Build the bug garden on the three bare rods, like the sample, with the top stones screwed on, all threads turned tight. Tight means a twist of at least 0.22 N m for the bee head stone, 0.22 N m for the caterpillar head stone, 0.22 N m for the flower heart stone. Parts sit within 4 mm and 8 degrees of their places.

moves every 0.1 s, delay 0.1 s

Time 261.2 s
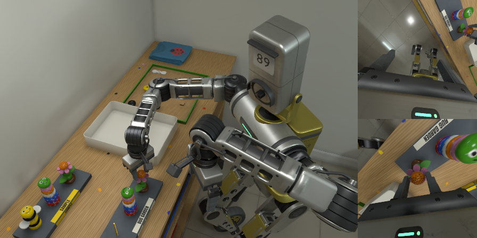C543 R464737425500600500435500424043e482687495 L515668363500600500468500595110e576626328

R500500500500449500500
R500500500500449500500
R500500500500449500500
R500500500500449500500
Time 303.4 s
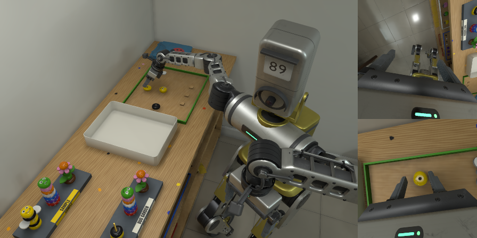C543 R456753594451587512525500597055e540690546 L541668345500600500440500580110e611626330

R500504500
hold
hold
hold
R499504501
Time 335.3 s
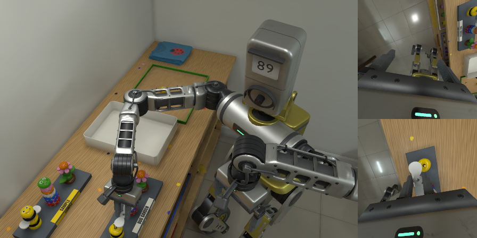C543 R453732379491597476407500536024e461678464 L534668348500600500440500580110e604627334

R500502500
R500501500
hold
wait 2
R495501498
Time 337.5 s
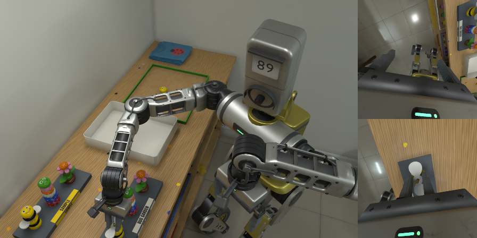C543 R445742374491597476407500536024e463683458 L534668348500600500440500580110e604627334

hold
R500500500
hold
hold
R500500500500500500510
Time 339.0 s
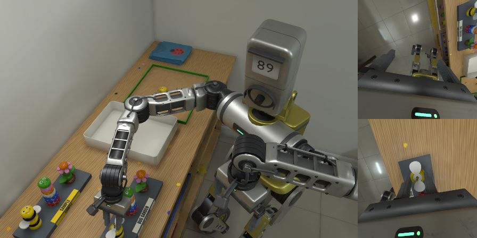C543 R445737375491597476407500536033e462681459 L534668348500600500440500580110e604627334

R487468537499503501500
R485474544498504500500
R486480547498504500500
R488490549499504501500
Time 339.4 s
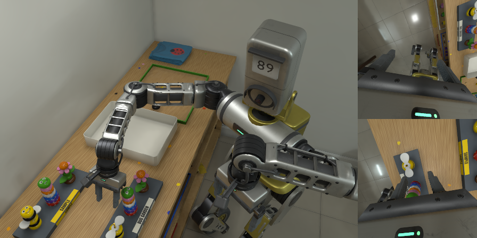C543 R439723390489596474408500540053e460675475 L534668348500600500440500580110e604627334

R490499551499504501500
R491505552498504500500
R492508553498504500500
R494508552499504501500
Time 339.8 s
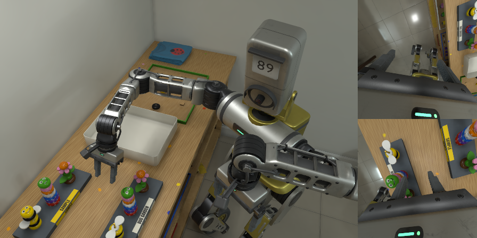C543 R435721412486595472411500546053e463676497 L534668348500600500440500580110e604627334

R496508552499504501500
R497509553499504501500
R498508553498504501500
R500508553498504501500
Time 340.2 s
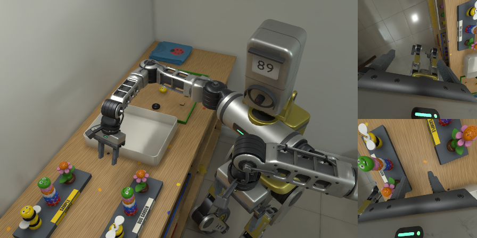C543 R433725436482594471414500551053e472679517 L534668348500600500440500580110e604627334

R502508553499504501500
R504508552499504501500
R505508552499504500500
R507509552499504500500e540502528 Le499500500
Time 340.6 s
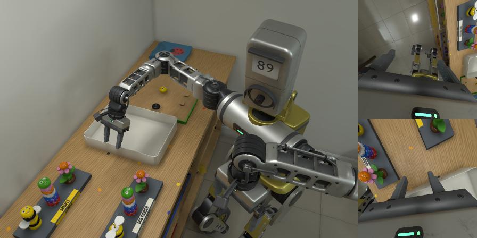C543 R433728459479593469417500556053e488679534 L534668348500600500440500580110e604627334

R508509552498504501500e543504525
R510508552498504501500
R512508552499504501500
R513509551499504501500
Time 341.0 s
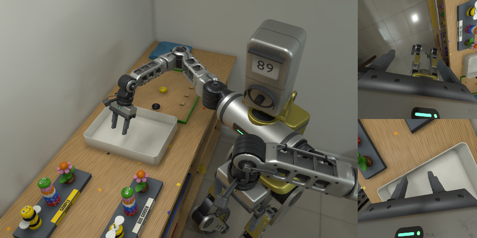C543 R437732482476592468421500561053e506680545 L534668349500600500440500580110e604627334

R514509551499504501500e542503510
R516508550498505502500e541505507
R518508549498505501500e541505505
R519509549499504501500e537506502
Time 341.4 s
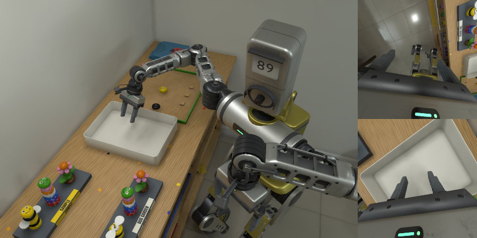C543 R443735505471590468425500566053e525680550 L534668349500600500440500580110e604627334

R520509549499504501500e535506500
R521509548499504501500e533507498
R523508547499505502500
R524510546499505502500
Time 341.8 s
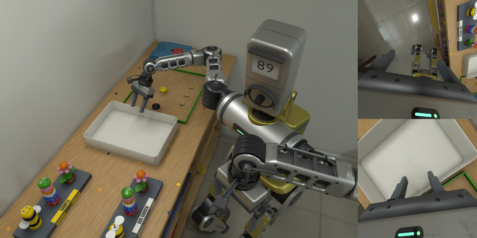C543 R452739526468589468429500571053e541683550 L534668348500600500440500580110e604627334

R525511546499504501500
R526514543498504501500
R526519539498504502500e518495496
R519522528500503501500e508489499
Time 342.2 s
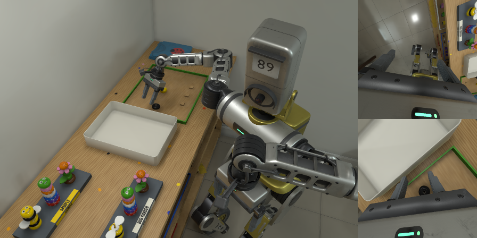C543 R463744546463587468435500576053e553686548 L534668348500600500440500580110e604627334

R511522516501502500500e502495500
R504516506500501500500e500499500
R501509502e497498501
R500504500e497495501
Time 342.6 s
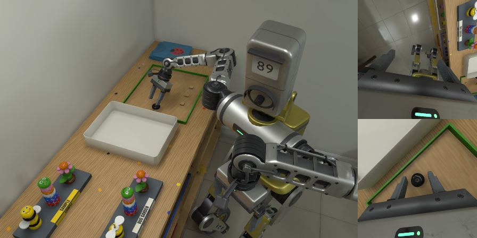C543 R469753554461587468437500578053e555684548 L534668348500600500440500580110e604627334

R500502499e497495501
Re497496501
hold
hold
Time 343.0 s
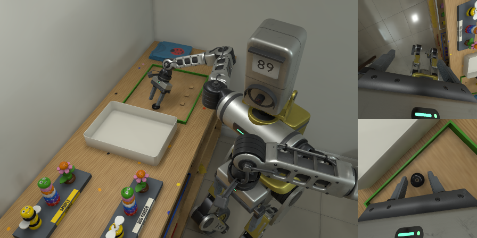C543 R469754554461587468437500578053e554682548 L534668349500600500440500580110e604627334

hold
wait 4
R501501499
R502503498e500495500 Le500500501
R502507498e498493501
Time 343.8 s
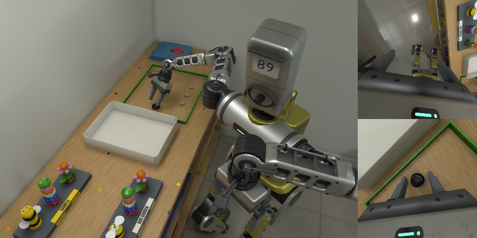C543 R469754554461587469437500578053e554682548 L534668348500600500440500580110e604627334

R502511498e496496501
R501513499e496498501
R500513500e493496502
R500511500e494497502
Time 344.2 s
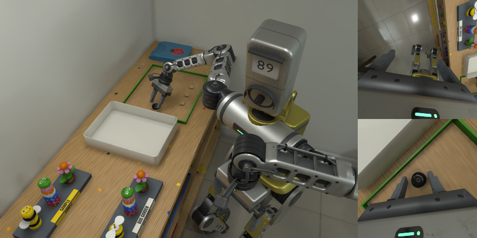C543 R470759553461587468437500578053e553680549 L534668349500600500440500580110e604627334

R500507500e494496501
hold
hold
R500500500
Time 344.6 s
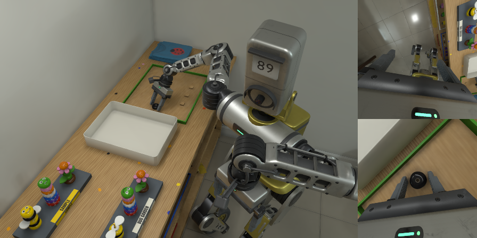C543 R470762553461587469437500578053e550679549 L534668348500600500440500580110e604627334

R500500500500500500492
hold
R500500500500500500492
hold
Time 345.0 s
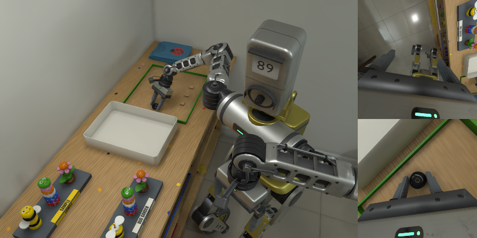C543 R470762553461587469437500578045e550679549 L534668348500600500440500580110e604627334

hold
hold
R500500500500500500492
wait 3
Re505509499 Le501500500
Re508515498
R500497500
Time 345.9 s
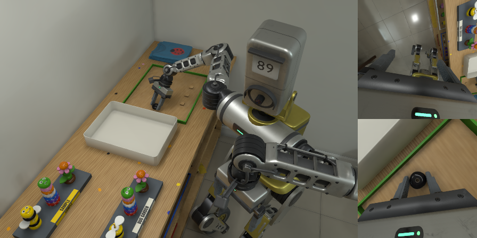C543 R470762553461587469437500578043e551680549 L534668348500600500440500580110e604627334

R500490500
R498479498e499481500
R492467493500501500500
R483461485500502500500
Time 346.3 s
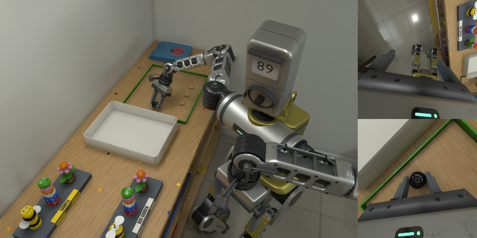C543 R470757553461587469437500578043e552678549 L534668349500600500440500580110e604627334

R474466475500503500500
R468474468500504500500
R466483462500505500500
R467489458500505501500e471482499
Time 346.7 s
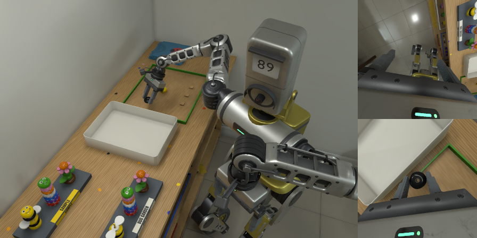C543 R459743543460587471441500581043e547667549 L534668348500600500440500580110e604626334

R468491456499505501500e468485498
R469491455499506500500e465484496
R471491454500506500500e463483494
R474492452500505500500
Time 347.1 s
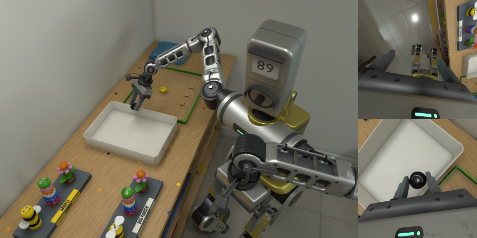C543 R445738524458587474447500585043e532659548 L534668349500600500440500580110e604627334

R476492451499505501500
R478492450499505501500
R480492449500505500500
R482492449500506500500e466514493
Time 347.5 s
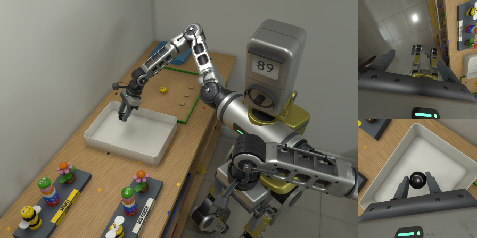C543 R434735502456587477453500588043e516653544 L534668348500600500440500580110e604627334

R484491449499506500500
R487491448499505500500
R490492447500505500500
R492492446500505501500
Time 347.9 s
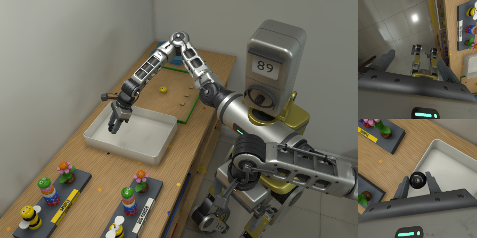C543 R427731480455587480460500592043e500662540 L534668349500600500440500580110e604627334

R494492446500505500500
R497491446500505500500
R499492446500505500500e463550458
R503492446500505500500e466540450
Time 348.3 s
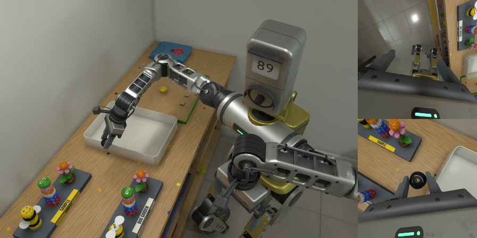C543 R425728456453587484468500595043e482685529 L534668349500600500440500580110e604627334

R506492446500505500500e470531445
R508493446500505500500e475523443
R510492446500505500500
R513492446500504500500
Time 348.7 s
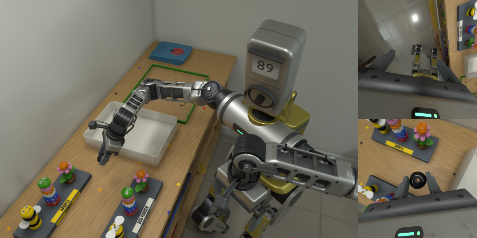C543 R427724432452587488475500597043e469699506 L534668349500600500440500580110e604627334

R516492447500504500500e487499446
R518493448500505500500e488484451
R519492449499505500500e491476453
R522493451499504500500e495474454
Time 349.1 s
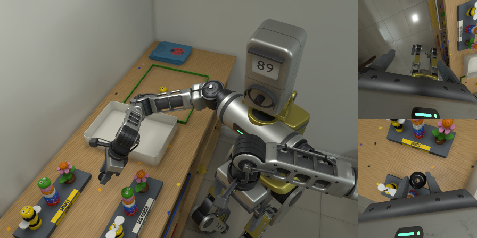C543 R433721409451587492483499598043e463698481 L534668348500600500440500580110e604627334

R525498452500504500500e499474455
R527504454500505500500e504479454
R528512457500505500500e509489455
R526520464499504500500e511501463
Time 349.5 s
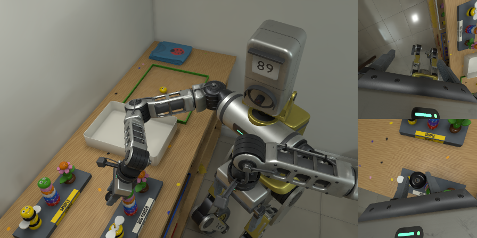C543 R444720388450587495490500599043e462688460 L534668348500600500440500580110e604627335

R519525475499503500500
R512524486
R505515495
R501508499
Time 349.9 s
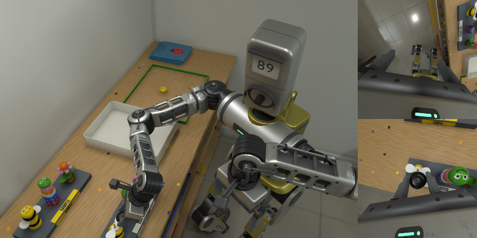C543 R453730376450587497495500600043e467690448 L534668348500600500440500580110e604627334

R500503500
hold
hold
R495501501
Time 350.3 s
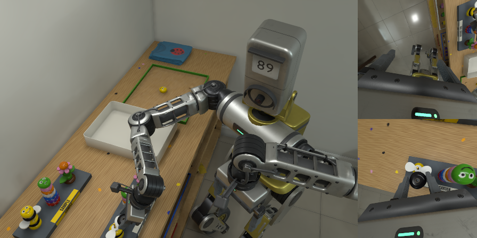C543 R453732376450587497495500600043e467691448 L534668348500600500440500580110e604627334

R489501501
R484502501
R482503500
R485504500
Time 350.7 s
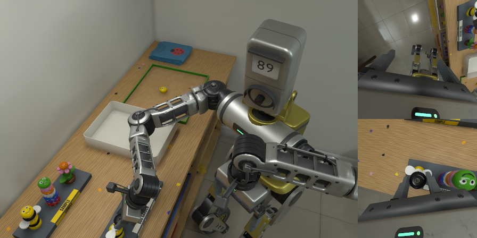C543 R449732376450587497495500600043e466691449 L534668348500600500440500580110e604627334

R490504501
R495504501
R498504500
R499504500
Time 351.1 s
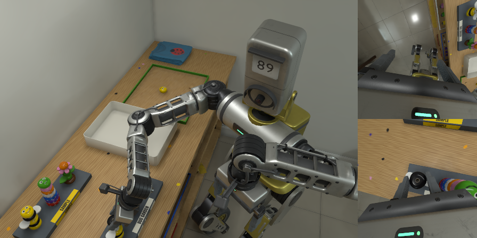C543 R444734376450587497495500600043e466691449 L534668348500600500440500580110e604627334

R500504500
R500505500
R500506500
R501512500
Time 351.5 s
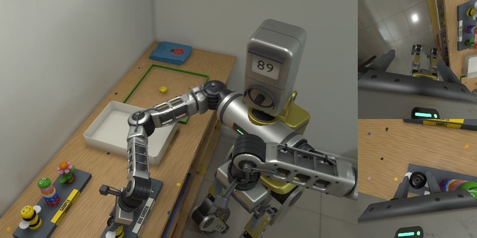C543 R444736376450587497495500600043e466692450 L534668348500600500440500580110e604627334

R501516500
R500512500
R500505500
R500501500
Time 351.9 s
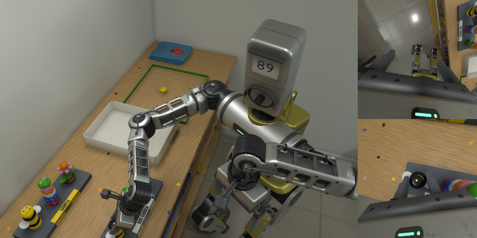C543 R444742376450587497494500600043e467695450 L534668348500600500440500580110e604627334

hold
hold
R500500500500500500510
R500500500500500500509
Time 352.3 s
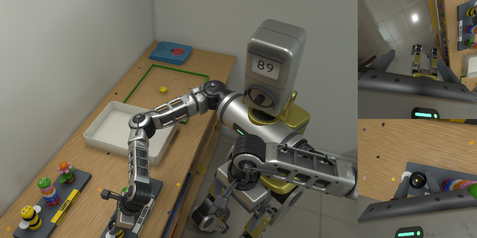C543 R444742376450587497495500600044e467695450 L534668348500600500440500580110e604627334

hold
hold
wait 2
R500492500
R499483501
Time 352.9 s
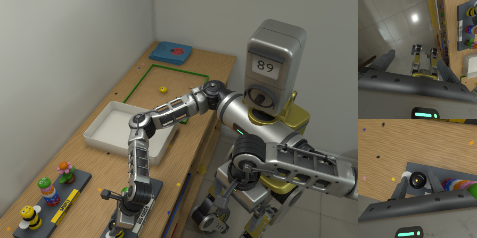C543 R444742376450587497495500600052e467695450 L534668348500600500440500580110e604627334

R498470506
R496463514500500499500
R493469529500499497500
R490482543501499496500
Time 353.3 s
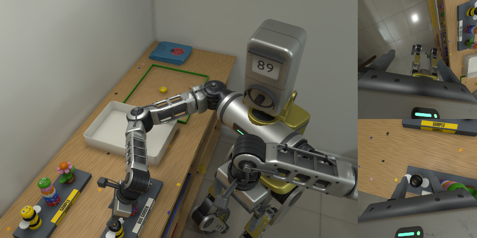C543 R443728380451587497494501600052e465690452 L534668348500600500440500580110e604627334

R488495551501498496500
R489503552500498496500
R490507553500499496500
R491507553501499496500
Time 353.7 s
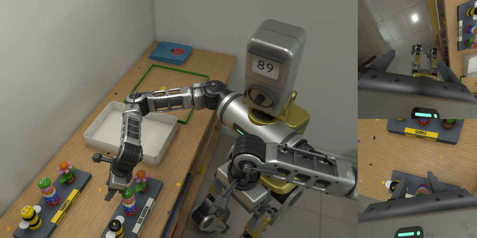C543 R438727403456590496492501600052e461689473 L534668348500600500440500580110e604627334

R493507554501498495500
R495506554501498496500
R496507554501499496500
R497507554501499496500
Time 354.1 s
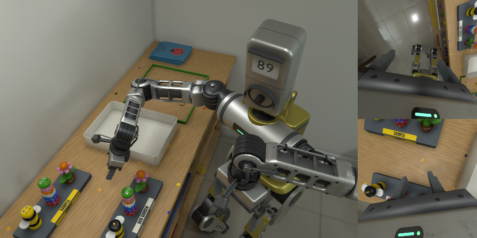C543 R435729427462592496489500599052e464689497 L534668349500600500440500580110e604627334

R498506554501499496500
R500506554501499496500
R501506554500498496500
R503506555500498496500
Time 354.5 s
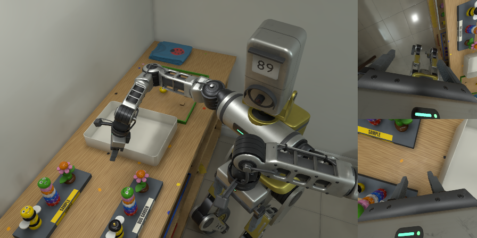C543 R434732450468595496487500599052e473685518 L534668348500600500440500580110e604627334

R504506555501499496500
R505506554501499496500
R507506554501499497500
R508506554501499497500e537486524
